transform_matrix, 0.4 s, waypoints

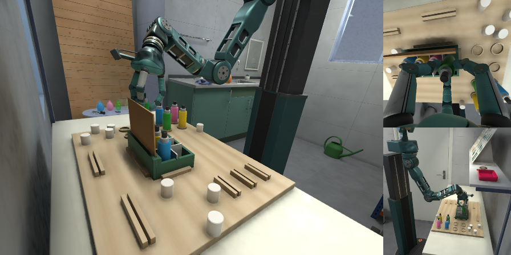R 527 190 1024, 16 16 -97, -27 -94 -20, 28, tips 0 -22 151, 18 11 151, -20 12 151. Base. Camera 536 728 1158, -27 -89 -35, -96 27 8
matrix: 0.950 -0.267 0.163 0.527 -0.292 -0.944 0.155 0.190 0.113 -0.195 -0.974 1.024; gripper: 0.028; thumb: 0.000 -0.022 0.151; index: 0.018 0.011 0.151; middle: -0.020 0.012 0.151
base: 0.000 0.000 0.000

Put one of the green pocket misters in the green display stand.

matrix: 0.950 -0.268 0.160 0.526 -0.292 -0.943 0.157 0.191 0.109 -0.196 -0.975 1.008; gripper: 0.013; thumb: 0.000 -0.004 0.142; index: -0.006 -0.003 0.136; middle: 0.005 -0.003 0.137
